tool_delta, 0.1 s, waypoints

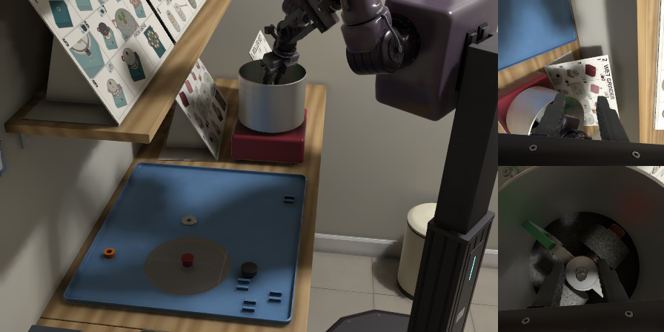R 74 778 1754, -24 93 29, 78 0 63, 39. L 112 536 1541, -70 69 21, -59 -71 38, 37. Base. Camera 1008, 0 52 85, 100 -1 0

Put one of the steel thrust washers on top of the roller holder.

R499501502501500501513 L501500501502500500500 B500500500
